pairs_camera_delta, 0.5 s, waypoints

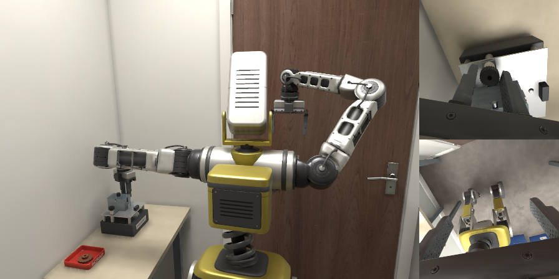R 308 -33 1175, 2 97 23, 96 4 -29, 110. L -399 261 1437, 3 97 23, 78 12 -61, 32. Base. Camera 707, -2 -97 -23

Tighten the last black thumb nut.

R: position x=+0 y=+0 z=+0 | L: position x=+0 y=+0 z=+0 rotation rx=-1.5 ry=-59.4 rz=-13.6 | base forward=+0 left=+0 turn_left=+0.0
